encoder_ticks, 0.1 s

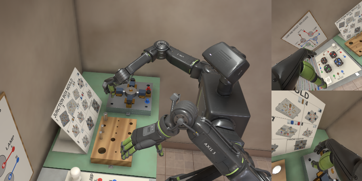R joints 98 39 -104 92 -122 88 -79, 579 -259 151, 1 -3 -100, 70 -72 2, 30, tips 15 24 125, 24 69 125, 7 69 125, -10 40 66, -22 39 60. L joints 13 114 30 103 112 -89 24, 353 390 470, 0 0 -100, -100 0 0, 96, tips 15 12 123, 21 -106 124, 4 -106 125, -13 -107 122, -28 -104 102. Torso joints 424. Base. Camera 350 936 1173, 5 -77 -63, -100 -9 3
3158,2492,864,3090,656,3046,1151,30,15,24,125,24,69,125,7,69,125,-10,40,66,-22,39,60,2191,3344,2391,3219,3322,1039,2319,96,15,12,123,21,-106,124,4,-106,125,-13,-107,122,-28,-104,102,424,0,0,2048

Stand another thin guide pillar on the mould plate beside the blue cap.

3141,2379,882,3037,683,3108,1234,29,15,24,125,24,69,125,7,69,125,-10,40,66,-21,39,60,2192,3343,2391,3219,3322,1038,2319,96,15,12,123,21,-106,124,4,-106,125,-13,-107,122,-28,-104,102,424,0,0,2048
